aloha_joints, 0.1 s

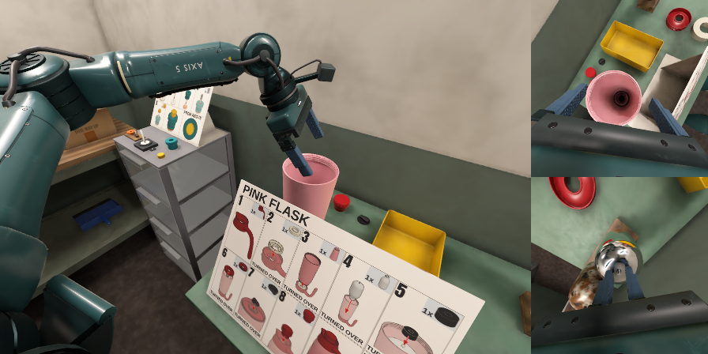R joints 108 56 -113 68 -85 85 -116, 545 -462 231, 6 -11 -99, 80 60 -1, 22. L joints 109 44 -97 94 -67 65 -41, 528 113 326, 23 -48 -85, -97 -7 -22, 110. Torso joints 419. Base. Head 24 36. Camera 109 35 562, 74 33 -59, 40 -91 0
[1.906, 0.764, -1.694, 1.643, -1.176, 1.127, -0.709, 1.00, 1.893, 0.970, -1.964, 1.193, -1.476, 1.480, -2.022, 0.20, 0.419, 0.000, 0.000, 0.000, 0.416, 0.636]

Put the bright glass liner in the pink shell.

[1.906, 0.764, -1.694, 1.643, -1.177, 1.126, -0.709, 1.00, 1.891, 0.971, -1.964, 1.194, -1.476, 1.478, -2.023, 0.20, 0.419, 0.000, 0.000, 0.000, 0.416, 0.636]
